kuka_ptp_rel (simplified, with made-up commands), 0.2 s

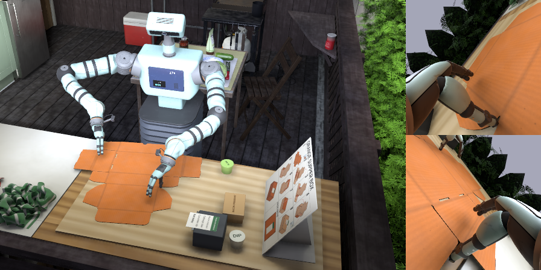R joints 62 76 -70 121 38 -46 81, 526 -202 30, 29 11 -95, 88 36 31, 81, tips 14 -10 104, 18 89 104, 3 90 105. L joints 76 34 -59 55 59 -42 42, 746 127 36, 30 -8 -95, -92 26 -31, 81, tips 14 10 103, 18 -89 104, 3 -90 105. Torso joints 244. Base. Camera 2070 556 1263, -81 -15 -56, -20 98 4

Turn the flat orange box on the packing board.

R: PTP_REL {A1 -1.64, A2 -0.01, A3 1.03, A4 4.00, A5 -1.33, A6 -4.05, A7 3.32}
L: PTP_REL {A1 0.16, A2 -0.46, A3 -0.01, A4 -0.41, A5 -0.20, A6 -0.02, A7 0.12}
L: SET_thumb({thumb_x 1.0, thumb_y -1.3, thumb_z 0.5})
